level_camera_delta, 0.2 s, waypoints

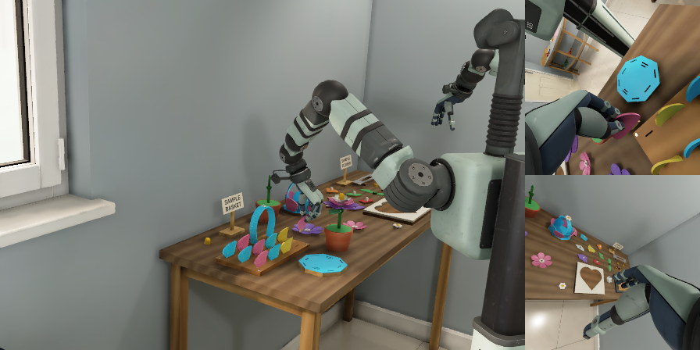R 593 262 1809, 0 100 0, -28 0 96, 81, tips 13 -10 103, 18 89 104, 3 90 105, -11 90 102. L 158 535 1627, -12 96 25, -87 -23 44, 0, tips 12 -33 105, 20 -44 106, 5 -45 105, -9 -34 51. Base. Camera 653, 1 24 97, 100 -5 0

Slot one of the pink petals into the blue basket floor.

R499500500 L526498459499473498500t502485494i498508497m500506497r500500498 B500500500
